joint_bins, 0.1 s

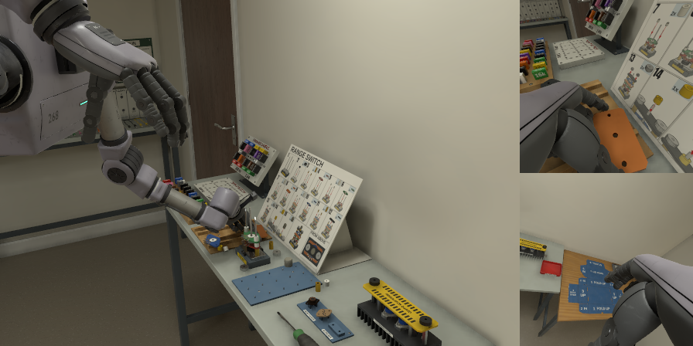R joints 33 99 135 -87 81 -135, 325 -310 599, 0 0 -100, 100 0 0, 96, tips 15 -12 123, 26 105 124, 5 106 125, -16 106 122, -40 102 103. L joints -9 22 62 -29 -51 147, 336 592 18, 47 17 -87, 40 -92 3, 70, tips 15 11 123, 26 -103 125, 5 -43 74, -11 -40 66, -27 -38 59. Torso joints 768. Base. Camera 554 -887 752, -12 94 -33, 99 11 -4

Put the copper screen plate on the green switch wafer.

128 127 128 128 129 128 255 128 128 128 128 128 128 128 128 128 128 128 128 128 128 128 129 128 126 127 129 129 185 128 128 128 128 128 128 128 128 128 128 128 128 128 128 128 128 128 128 128
